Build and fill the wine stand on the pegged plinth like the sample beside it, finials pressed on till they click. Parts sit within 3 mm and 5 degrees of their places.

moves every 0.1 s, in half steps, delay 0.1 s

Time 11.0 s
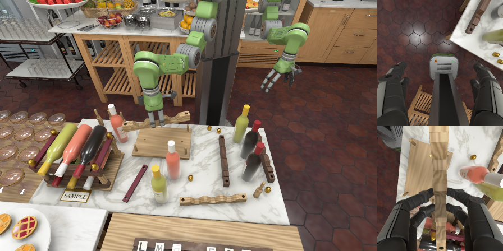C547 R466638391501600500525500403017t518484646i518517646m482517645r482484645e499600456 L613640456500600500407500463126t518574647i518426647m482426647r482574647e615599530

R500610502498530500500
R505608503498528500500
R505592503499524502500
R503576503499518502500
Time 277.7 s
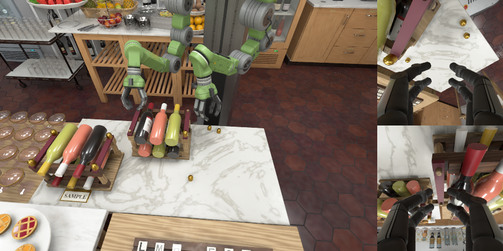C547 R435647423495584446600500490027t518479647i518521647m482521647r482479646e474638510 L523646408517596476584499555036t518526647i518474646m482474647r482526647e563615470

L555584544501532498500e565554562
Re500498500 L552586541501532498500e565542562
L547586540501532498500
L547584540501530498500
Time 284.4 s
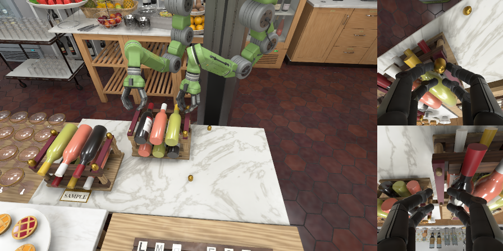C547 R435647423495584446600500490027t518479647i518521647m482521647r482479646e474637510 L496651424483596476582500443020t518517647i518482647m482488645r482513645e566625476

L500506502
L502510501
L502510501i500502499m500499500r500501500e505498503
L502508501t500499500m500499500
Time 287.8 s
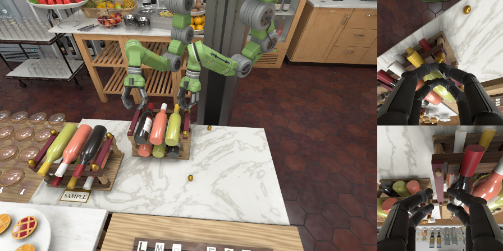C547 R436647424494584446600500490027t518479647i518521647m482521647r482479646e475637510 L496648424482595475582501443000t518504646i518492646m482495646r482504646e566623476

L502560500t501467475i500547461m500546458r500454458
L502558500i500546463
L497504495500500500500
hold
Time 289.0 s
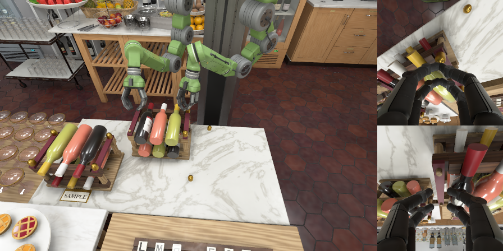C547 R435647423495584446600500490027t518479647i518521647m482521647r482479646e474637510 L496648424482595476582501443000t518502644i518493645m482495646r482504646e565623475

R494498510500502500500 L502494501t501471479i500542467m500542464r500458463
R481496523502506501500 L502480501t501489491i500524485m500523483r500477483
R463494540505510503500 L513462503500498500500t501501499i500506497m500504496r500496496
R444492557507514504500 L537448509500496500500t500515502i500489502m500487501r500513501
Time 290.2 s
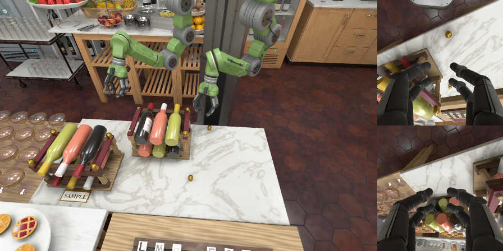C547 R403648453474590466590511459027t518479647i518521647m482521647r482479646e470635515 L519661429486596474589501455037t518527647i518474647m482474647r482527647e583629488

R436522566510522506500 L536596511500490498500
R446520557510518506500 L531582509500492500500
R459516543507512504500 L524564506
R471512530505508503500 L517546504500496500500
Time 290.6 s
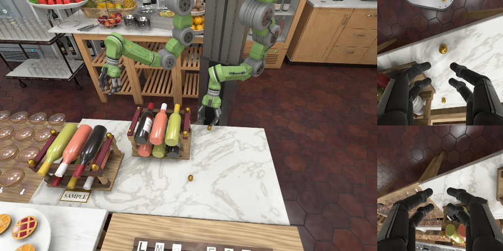C547 R390653466467591476584517448027t518479647i518521647m482521647r482479646e467635516 L526680431488596473592500461037t518527647i518474647m482474647r482527647e591634495

R482508519502506501500 L511528503
R492502510 L507514502
hold
hold
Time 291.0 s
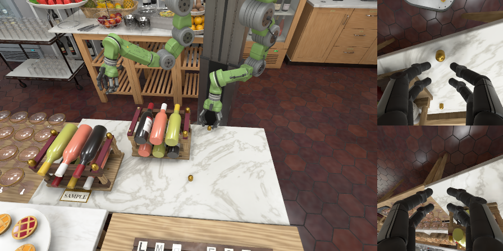C547 R387655469466592479582518446027t518479647i518521647m482521647r482479646e466635517 L527685431489596473592500462037t518527647i518474647m482474647r482527647e593635497

hold
hold
L500524502
L500546500t500497500i500503500m500503500r500496500
L500548500t500495498i500507498m500507498r500492498
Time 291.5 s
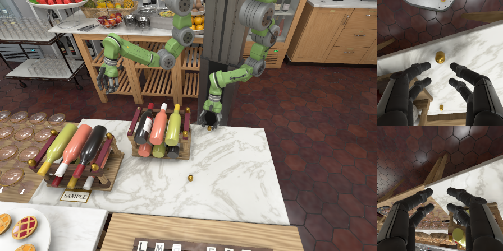C547 R387654469466591479582518446027t518479647i518521647m482521647r482479646e466635517 L528688431489596473592500462037t518527647i518474647m482474647r482527647e593635497

L502534500t500483494i500524492m500525491r500475491
L502518501t500497499i500503499m500504499r500496499
Lt500489497i500515495m500515495r500485495
Lt500505502i500493503m500488504r500512504
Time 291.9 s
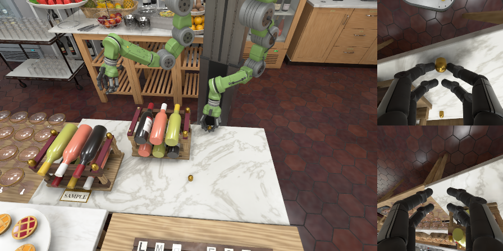C547 R387654469466591479582518446027t518479647i518521647m482521647r482479646e466635517 L527694431489596473592500462020t518519645i518483644m482488643r482512643e593637497

Lt500505502m500495503r500505503
Lt500491497i500514496m500510497r500490497
Lt500474488i500536481m500534481r500465481
Lt500464479i500548466m500545466r500455466
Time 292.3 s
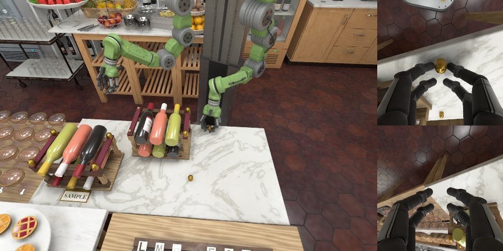C547 R387654469466592479582518446027t518479647i518521647m482521647r482479646e466635517 L528694431489596473592500462019t518519645i518484645m482491643r482509643e593637497

Lt500468482i500542471m500533475r500467475
Lt500471485i500540475m500530480r500470479
Lt500473487i500537478m500528483r500472483
Lt500475488i500536479m500526484r500474484
Lt500476489i500534481m500525485r500475485
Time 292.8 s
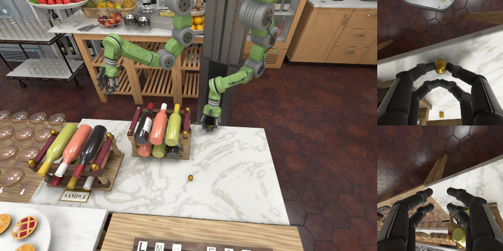C547 R387654469466592479582518446027t518479647i518521647m482521647r482479646e466635517 L528694431489596473592500462016t518517645i518485645m482495642r482505642e593637497

Lt500479491i500530485m500521488r500479488
L500488502t500481492i500528487m500519490r500481490
L500474502t500482493i500526488m500517491r500483491
L500446502t500484493i500524489m500515492r500485492
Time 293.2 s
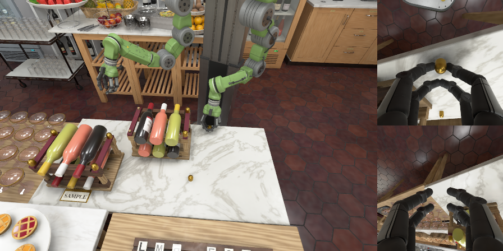C547 R387654469466592479582518446027t518479647i518521647m482521647r482479646e466635517 L528694431489596473592500462017t518517645i518484645m482495642r482505642e594637497

L502420500500498500500t500486495i500521491m500512494r500488494
L502400500500494500500t500488495i500518492m500510495r500490495
L500390500500494500500t500489496i500516493m500508496r500492496
L500386502500494500500t500490496i500515494m500506497r500494497
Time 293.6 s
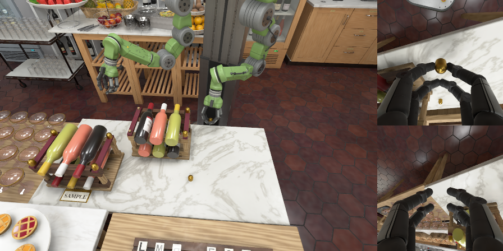C547 R387654469466592479582518446027t518479647i518521647m482521647r482479646e466635517 L528676431489596473593500464018t518518646i518484645m482494642r482505643e592634496

L496384501500492500500t500491497i500514495m500505498
L484388500500492500500i500513495r500495498
L467394500500492500500
L442412498500492498500t500491497i500512496m500505498
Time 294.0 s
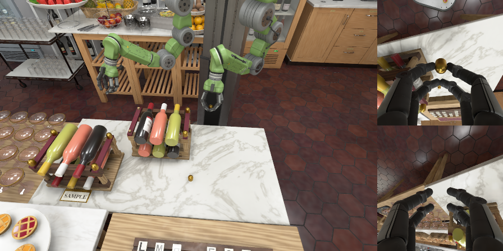C547 R387654469466591479582518446027t518479647i518521647m482521647r482479646e466635517 L525653431490595472595500468018t518518646i518484645m482494643r482506643e587629491

L418432496500492500500t500492497i500511496m500504498r500496498
L400458497500492500500i500510497m500503499r500497499
L392478497500490500500t500493498m500502499r500498499
L388490498500490502500i500509497
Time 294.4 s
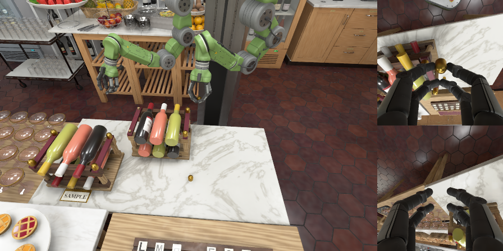C547 R387654469466591479582518446027t518479647i518521647m482521647r482479646e466635517 L508641430493596471597499474019t518518646i518484646m482494643r482506643e573621480

L387496496500492502500t500494498r500498499
L387500496500494502500i500509497m500501500r500499500
L387498496499492502500t500495498i500508497
L387498496499492502500i500507497m500499500r500501500
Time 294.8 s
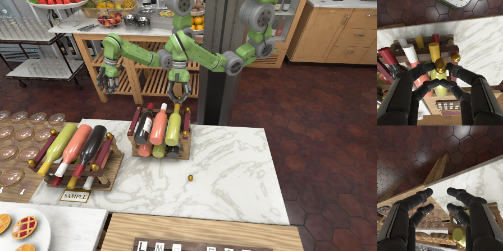C547 R387654469466591479582518446027t518479647i518521647m482521647r482479646e466635517 L484641429496596471598499481019t518518646i518484646m482493643r482507644e553617472

L387500496499492502500t500496498i500506498
L387500494501494504500m500499500
L387500496501494504500t500494498i500509497m500503499r500497499
L389504493499494504500t500489497i500514495m500508497r500492497
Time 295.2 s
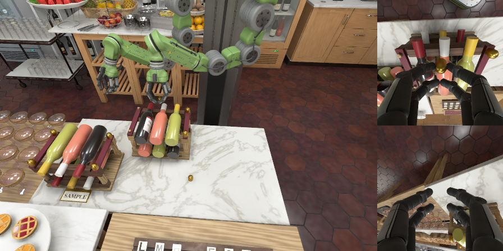C547 R387655469466591479582518446027t518479647i518521647m482521647r482479646e466635517 L461640428497596471599499486019t518519646i518483646m482492643r482508643e532614467

L391510495499494502500t500486495i500519492m500512494r500488494
L408518496499496502500t500488495i500518492m500510495r500490495
L429524497499496504500t500489496i500516494m500508497r500492497
L456530497t500492498i500513496m500504499r500495499
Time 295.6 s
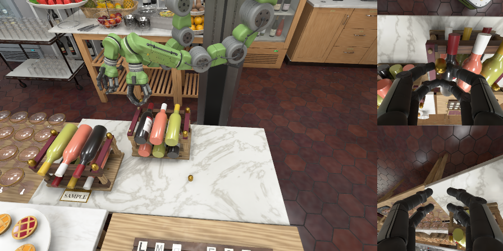C547 R386655469466592479582518446027t518479647i518521647m482521647r482479646e466635517 L440643427499596471600498491018t518517646i518484646m482494643r482506643e513608464

L477528498t500493498i500511497m500503500r500497500
L494520500t500494498i500509497m500501500r500499500
L502506500500500502500t500495498i500507498m500499500r500501500
Lt500497499i500505499m500498501r500502501
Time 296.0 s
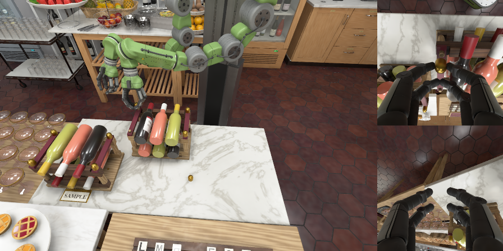C547 R387654469466591479582518446027t518479647i518521647m482521647r482479646e466635517 L435648426498595470600500492019t518518646i518483646m482493644r482507644e509607464

Li500504499m500497501r500503501
L502500500t500498499i500503499m500497501r500504501
Li500503499m500497501
L503500503t500499500i500502499m500497501r500503501
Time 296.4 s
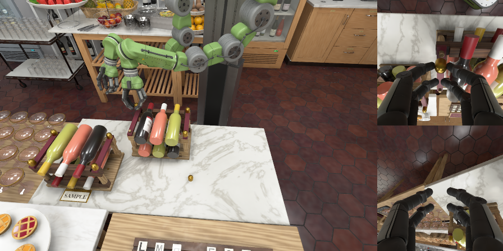C547 R387655469466592479582518446027t518479647i518521647m482521647r482479646e466635517 L435648426498596471600500492020t518519646i518483647m482490645r482510645e509607464

L506502509
L507504513t500497500i500505499m500501500r500499500
L506506515t500497499i500504499m500501500
L505506513r500499500
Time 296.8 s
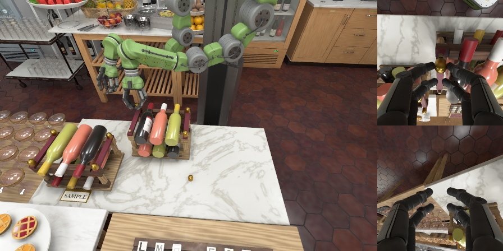C547 R387655469466592479582518446027t518479647i518521647m482521647r482479646e466635517 L435649427498596471600500492021t518519647i518483647m482488646r482512646e509608464

L504506507i500503499m500499500
L503504503i500502499r500501500
L502504501
L504506501t500498499r500502500
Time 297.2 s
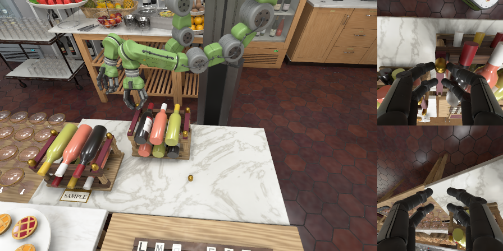C547 R387655469466592479582518446027t518479647i518521647m482521647r482479646e466635517 L435651429498596471600500492021t518519647i518482647m482488646r482511646e510609465

L504506499t500499500m500499501
L504508499
L502510501t500497499i500505498m500502499r500498499
L502510501i500505499m500502499
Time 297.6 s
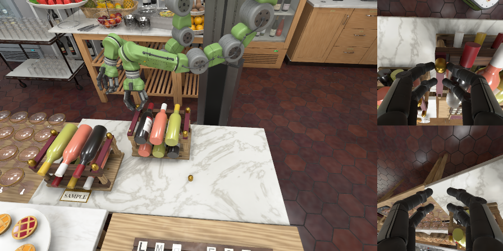C547 R387654469466592479582518446027t518479647i518521647m482521647r482479646e466635517 L436652429498596471600500492021t518519647i518482647m482487646r482513646e510610465

Li500503499r500499500
Li500504499r500499500
L504500501t500496499i500505499m500502500r500498500
hold
Lt500498500i500503500m500501500r500499500
Lt500501500i500500499m500499500r500501500
Lt500501500i500499500m500497500r500503500
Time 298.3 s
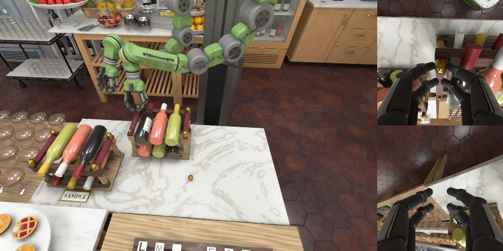C547 R387655469466592479582518446027t518479647i518521647m482521647r482479646e466635517 L436653429498596471600500492020t518519647i518483647m482491645r482509645e510611465

Lt500502500i500498500m500496500r500504500
hold
Li500499500
Lt500502500i500498500m500497501r500503501
Lt500501500m500493501r500507501
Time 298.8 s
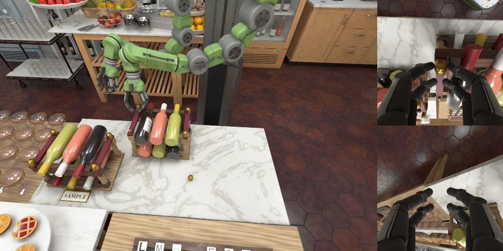C547 R387655469466592479582518446027t518479647i518521647m482521647r482479646e466635517 L436654429498596471600500492024t518521647i518481647m482487645r482513645e510611465

Lm500493501r500507501
Li500499500r500506501
L502490501t500498500i500501500m500499500r500502500
L502476501i500501500
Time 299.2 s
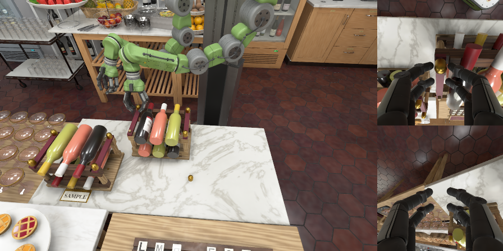C547 R387654469466592479582518446027t518479647i518521647m482521647r482479646e466635517 L436654429498596471600500492027t518522647i518479647m482480646r482520646e510611465

L502466501t500495500i500505500m500505500r500496500
L504464501t500495500i500505500
L504472501t500495500i500505500r500496500
Lt500495500i500505500m500505500r500496500
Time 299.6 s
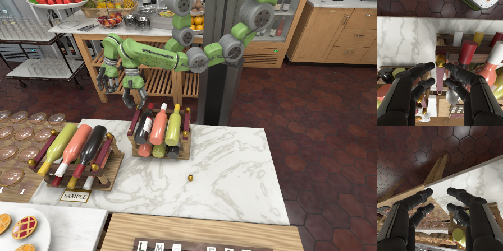C547 R387655469466592479582518446027t518479647i518521647m482521647r482479646e466635517 L436648429498596471600500492019t518517647i518483647m482483646r482518646e510608465

Lt500495500i500505500m500505500r500496500
Lt500495500i500505500m500505500r500496500
Lt500495500i500505500m500505500r500496500
L502502501t500495500i500505500m500505500r500496500
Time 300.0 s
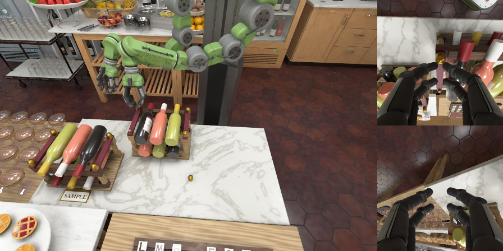C547 R387655469466592479582518446027t518479647i518521647m482521647r482479646e466635517 L436647429498596471600500492007t518511647i518488647m482488647r482514646e509608465

L502510501t500495500i500505500m500505500r500496500
L504520501t500496500i500505500m500505500r500496500
L504528501r500495500
L504540501r500495500
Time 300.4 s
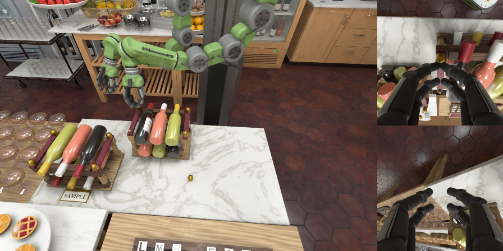C547 R387654469466591479582518446027t518479647i518521647m482521647r482479646e466635517 L435647429497596470600500492000t518507647i518492647m482494647r482509646e509608465

L504552499t500492496i500511495m500510495r500491496
R497502497 L506564499t500478488i500531481m500530481r500472482
L506568499t500466477i500545464m500544464r500458466
L506568499t501463473i500549457m500546457r500455460
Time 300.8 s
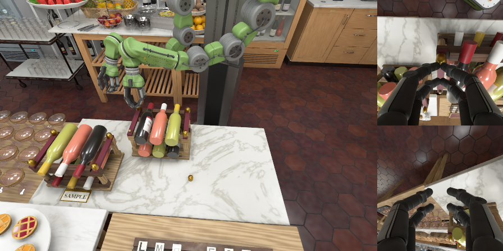C547 R388654470465591479582518446027t518479647i518521647m482521647r482479646e466635517 L435648429496595471600502492000t518507646i518492647m482496646r482506646e509608465

Li500548458m500545458r500456461
R492506494 L492504494500500500500t503465475i500543464m500545459
L492506494500500500500
Lt502465475
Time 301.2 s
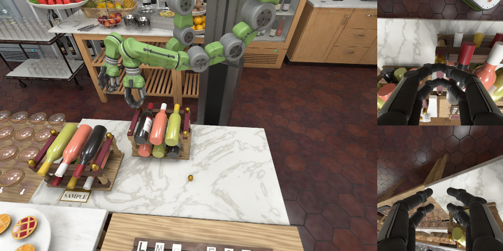C547 R388654470465591479582518446027t518479647i518521647m482521647r482479646e466635517 L436648430496596472600501491000t517506645i518497643m482497646r482506645e509608464

Li500543463
hold
L502510500
L502508500i500542463m500544459r500457462
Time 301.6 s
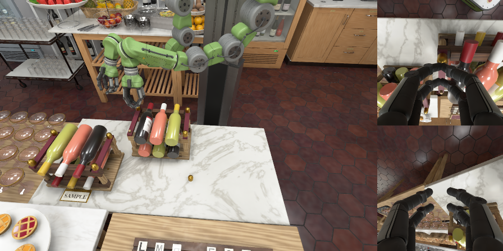C547 R387654469465591479582518446027t518479647i518521647m482521647r482479646e466635517 L434648429496596472600502491000t518506645i518497644m482497646r482506645e509608464

Lt501466474m500543459
L504504499i500541463r500458461
L506504500t501467474i500540463m500542459r500459461
L506502500t501468475m500541460r500460462
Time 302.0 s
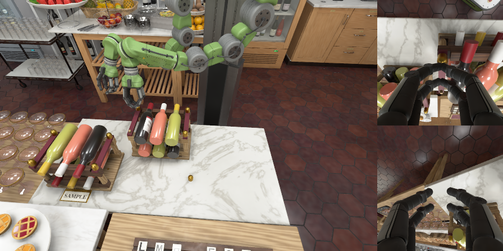C547 R387655469466592479582518446027t518479647i518521647m482521647r482479646e466635517 L434648429496596472600502491000t518506645i518497644m482497645r482506645e509608464

Lt501473479i500535470m500536467r500465469
Lt501478485i500527479m500529477r500472479
L504494499t501482487i500523483m500524481r500476483
L504480501t501496495i500507494m500508492r500491493
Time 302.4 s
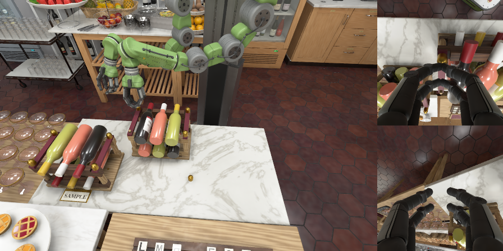C547 R386655469466592479582518446027t518479647i518521647m482521647r482479646e466635517 L435648429496596472600502491000t518506644i518497643m482497644r482506643e510609465

L510464491500500500500t500508500i500491502m500491501r500506501
L531456469500502500500t500521502i500475505m500476504r500522504
L552460445500504500500t500525503i500470506m500471505r500527505
L568476427500506500500t500518502i500478503m500479503r500520503
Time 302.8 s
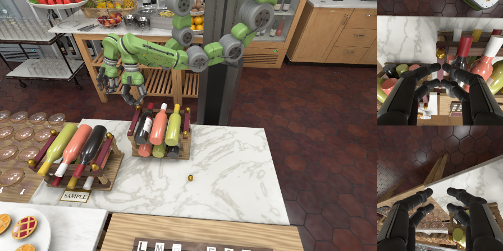C547 R386655469466592479582518446027t518479647i518521647m482521647r482479646e466635517 L436643427496596471600502491001t518511643i518494643m482493643r482509643e510607463

L574490417500506500500t500506501i500491501m500491501r500509501
L575500415500506498500t500499501i500499500m500499500r500501500
L574504417500506498500i500502500m500501500r500498500
L574504417500506498500t500498500m500502500
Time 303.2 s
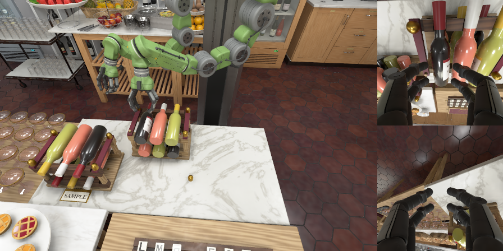C547 R387654469466592479582518446027t518479647i518521647m482521647r482479646e466635517 L451639410494596472599502486047t518531646i518469647m482469647r482531647e519610457

L576504417498508499500t500498500i500502500m500502500r500498500
L576504417498508499500t500498500m500502500r500498500
L576506417500508498500i500502500m500502500
L576504417500508500500t500499500r500498500
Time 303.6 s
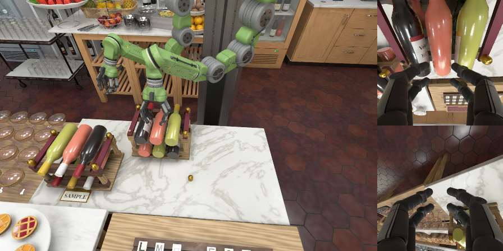C547 R386655469466592479582518446027t518479647i518521647m482521647r482479646e466635517 L466640393493596472598501481042t518529647i518471647m482471647r482529647e528614450

L576502417498508500500t500499500
L574504417498506500500m500501500
L574508417500508498500i500501500
L574514417500508498500t500499500i500501499m500501500r500499500
